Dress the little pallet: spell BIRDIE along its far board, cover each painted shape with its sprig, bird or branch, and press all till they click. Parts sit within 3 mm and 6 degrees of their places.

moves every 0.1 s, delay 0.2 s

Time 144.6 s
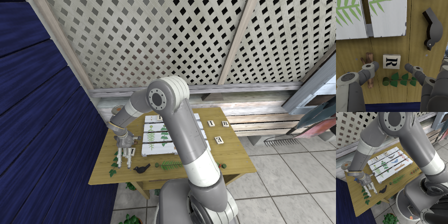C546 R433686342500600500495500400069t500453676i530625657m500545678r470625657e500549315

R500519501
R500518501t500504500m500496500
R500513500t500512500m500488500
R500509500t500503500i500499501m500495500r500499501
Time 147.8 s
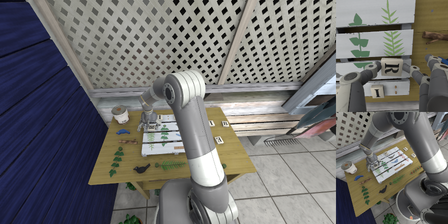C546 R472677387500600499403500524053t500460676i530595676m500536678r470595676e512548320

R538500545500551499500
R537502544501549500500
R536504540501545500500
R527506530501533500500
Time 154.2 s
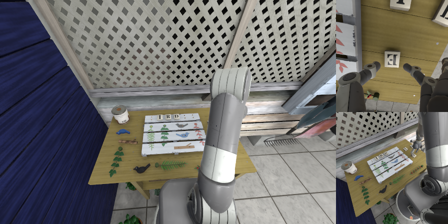C546 R603686365500600500598500518061t500457676i530624657m500541678r470625657e547547323

R499518501
R500518500t500504500m500496500
R500514500t500512500m500488500
R500509500t500503500i500499501m500496500
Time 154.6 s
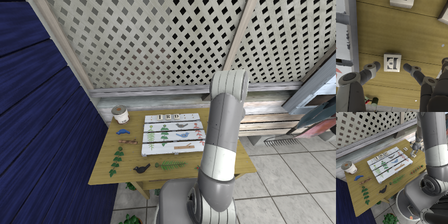C546 R602693366500600499598500518061t500457676i530624657m500541678r470625657e549550327

R500504500t500502500i500501500m500498500
Rt500501500m500499500
Rt500506499i500498502m500492499r500498501
Rt500510498i500493506m500486497r500494505
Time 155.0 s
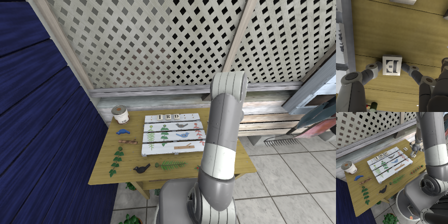C546 R602696366500600500598500518049t500462676i530625656m500535678r470625657e550552328

R500499500t500501500i500499500m500499500r500501499
R500497500t500504499i500499501m500494499r500500501
R500492500t500508498i500494505m500488497r500493505
R500486500t500510498m500485496r500493506
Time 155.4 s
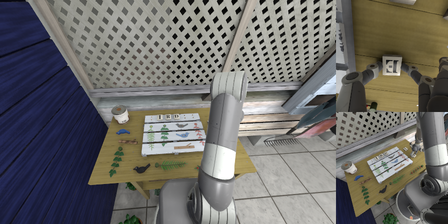C546 R602695366500600500598500518046t500464676i530622659m500533678r470623658e550551328

R499481500i500492506r500490508
R499480500t500510498i500492506m500485496r500495503
R500487500i500492505r500496503
Ri500492505r500498502
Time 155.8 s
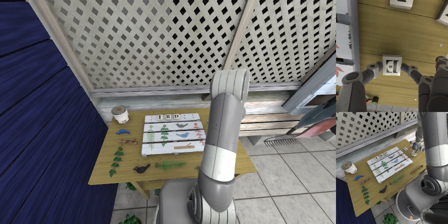C546 R602687366500600500598500518045t500465676i530614666m500533678r470611668e548547324

Ri500492505
Ri500492505
R499499501500499500500i500492504r500498501
R496491505500493500500r500496502
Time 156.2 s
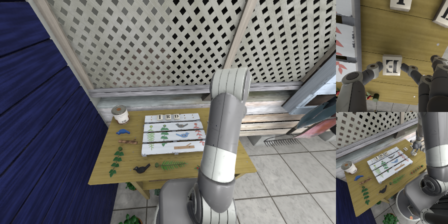C546 R602687366500600500598500518045t500465676i530604672m500533678r470608670e547547323

R491484511500484500500
R484485519500470500500i500496502r500495503
R478491527500458500500r500495503
R476496532500452500500
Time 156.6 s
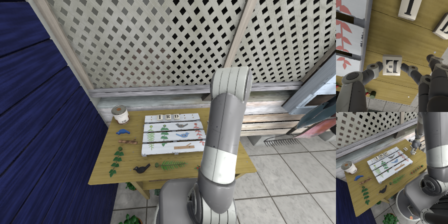C545 R598681371500600500590500543045t500465676i530598675m500533678r470604672e547545321

R474499534500449500500
R474500533500449500500
R473500533500449500500
R473500534500449501500
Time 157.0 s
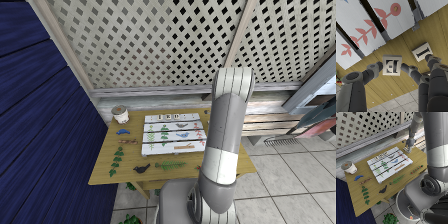C546 R587680385500600500534500594045t500465676i530595676m500533678r470600675e548546322

R474500534500448501500
R474500534500448500500
R474500533501449500500e502512513
R473500533501449501500
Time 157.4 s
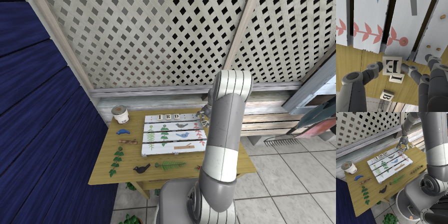C546 R575680401500600499455501589045t500465676i530595676m500533678r470600675e550551327

R473500533500449501500
R475501532500450500500
R477501530501454500500
R482500522501466500500
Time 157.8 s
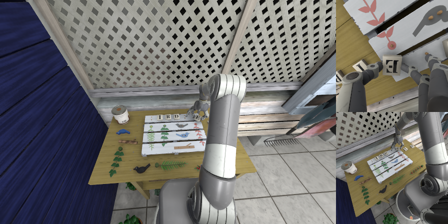C546 R563681415500600499405501531045t500465676i530595676m500533678r470600675e552558334

R489500514501479500500
R496504506501490501500
R499509501
R500511500
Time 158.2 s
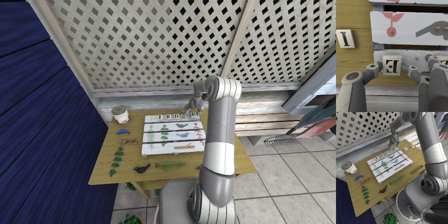C546 R558682423500600500400500494045t500465676i530595676m500533678r470600675e553563337

R500509500
R500505500
hold
hold
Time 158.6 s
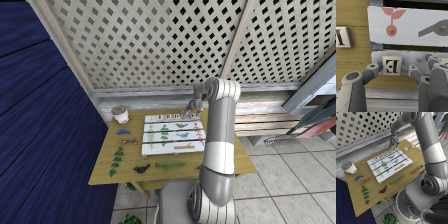C546 R558685423500600500400500494045t500465676i530595676m500533678r470600675e553565338

R500501500500499499500t500505499m500492498
R501501499t500500501m500499500
Rt500498500m500501500
R501500500t500497500m500503500
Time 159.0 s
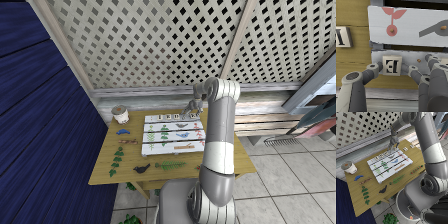C546 R558685423500600500400500493046t500464676i530595676m500533678r470600675e553564338

Rt500496500m500503500
R500497500t500496500m500503500
R500491500
R498485500i500513493m500502500r500511493
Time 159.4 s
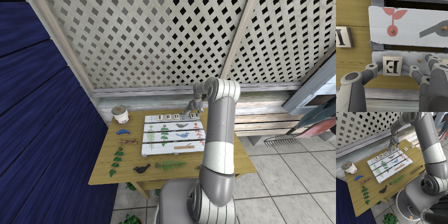C546 R558684422500600500400500493053t500460676i530595676m500537678r470600675e553564338

R490486499i500518490r500514491
R481491498i500519489r500515490
R477498498i500516489m500501500r500514490
R478503499i500512490r500512491
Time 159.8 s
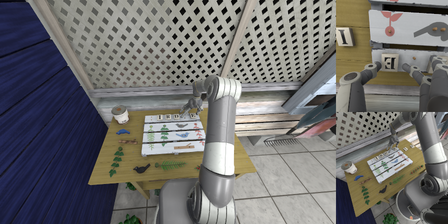C546 R552679422500600500400500493056t500459676i530613667m500538678r470614666e551561336

R487508499i500509492r500508493
R496511499i500506495r500504496
R500513500r500503497
R500517500r500503497
